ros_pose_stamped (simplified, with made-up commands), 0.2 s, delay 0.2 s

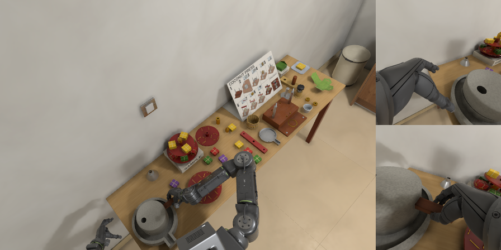R 458 -80 894, 6 45 -89, 99 -12 1, 19, tips 12 22 104, 20 53 106, 5 54 105, -9 36 47, -18 35 43. L 507 211 985, -5 -61 -79, -99 10 -2, 81, tips 13 10 103, 20 -88 105, 6 -89 105, -9 -34 55, -19 -33 49. Base. Camera -59 49 2257, 49 -31 -81, -65 -75 -11
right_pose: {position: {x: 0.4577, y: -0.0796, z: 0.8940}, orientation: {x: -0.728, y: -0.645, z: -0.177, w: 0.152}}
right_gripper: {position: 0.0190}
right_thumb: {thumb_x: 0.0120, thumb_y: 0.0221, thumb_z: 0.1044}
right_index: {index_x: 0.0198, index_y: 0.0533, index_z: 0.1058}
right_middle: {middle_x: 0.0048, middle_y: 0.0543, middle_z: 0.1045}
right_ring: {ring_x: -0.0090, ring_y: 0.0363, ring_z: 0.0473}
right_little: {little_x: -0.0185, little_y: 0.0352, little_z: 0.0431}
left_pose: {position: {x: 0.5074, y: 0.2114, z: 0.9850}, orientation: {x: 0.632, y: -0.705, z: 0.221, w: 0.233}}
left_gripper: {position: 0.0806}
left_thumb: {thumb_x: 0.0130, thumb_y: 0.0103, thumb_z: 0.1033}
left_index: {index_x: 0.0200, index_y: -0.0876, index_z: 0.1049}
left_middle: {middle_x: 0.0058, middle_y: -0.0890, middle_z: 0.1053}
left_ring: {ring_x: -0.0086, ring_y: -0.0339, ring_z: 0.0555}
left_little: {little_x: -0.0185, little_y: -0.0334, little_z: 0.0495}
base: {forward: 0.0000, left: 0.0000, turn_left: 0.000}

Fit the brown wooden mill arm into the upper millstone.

right_pose: {position: {x: 0.4584, y: -0.0682, z: 0.8938}, orientation: {x: -0.728, y: -0.645, z: -0.177, w: 0.152}}
right_gripper: {position: 0.0035}
right_thumb: {thumb_x: 0.0142, thumb_y: 0.0390, thumb_z: 0.0993}
right_index: {index_x: 0.0184, index_y: 0.0433, index_z: 0.1027}
right_middle: {middle_x: 0.0046, middle_y: 0.0475, middle_z: 0.1018}
right_ring: {ring_x: -0.0091, ring_y: 0.0365, ring_z: 0.0472}
right_little: {little_x: -0.0181, little_y: 0.0348, little_z: 0.0434}
left_pose: {position: {x: 0.5074, y: 0.2114, z: 0.9850}, orientation: {x: 0.632, y: -0.706, z: 0.220, w: 0.232}}
left_thumb: {thumb_x: 0.0135, thumb_y: 0.0096, thumb_z: 0.1035}
left_index: {index_x: 0.0206, index_y: -0.0895, index_z: 0.1041}
left_middle: {middle_x: 0.0057, middle_y: -0.0892, middle_z: 0.1053}
left_little: {little_x: -0.0176, little_y: -0.0337, little_z: 0.0490}
